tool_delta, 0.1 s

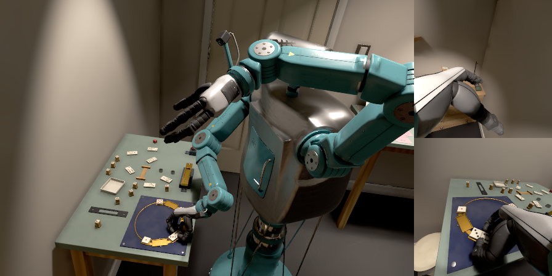R -32 855 714, -28 87 -42, -74 8 67, 10, tips 17 28 107, 18 63 108, 6 44 67. L -38 280 517, -81 59 5, 8 3 100, 96, tips 15 12 123, 21 -106 124, 4 -106 125. Base. Camera 863, 5 52 85, 100 -9 0

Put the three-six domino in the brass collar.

R498500501496503498497t500502498i501497499m500500500 L500500500 B500500500
